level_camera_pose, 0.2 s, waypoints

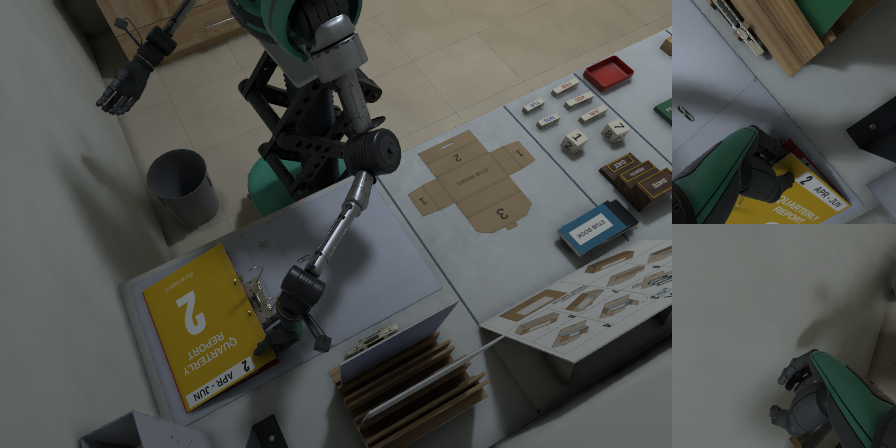R -643 910 867, -25 -25 -94, -65 76 -3, 30, tips 15 24 124, 21 70 125, 4 70 125, -12 70 121, -27 72 109. L -200 979 232, -79 47 -41, -41 -88 -22, 3, tips 15 -38 123, 21 -56 124, 4 -56 124, -12 -55 122, -29 -57 110. Base. Camera 1824, -4 88 47, 100 5 0
R339728467475475406435576497030t500500500i500500500m500500500r500500500l500500500 L450745308421547459459412478003t500500500i500500500m500500500r500500500l500500500 B500500500

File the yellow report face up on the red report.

R339727467475475406435576497031t500499500 L454745310428558463448419473022t500513500i500487501m500488501r500488499l501483499
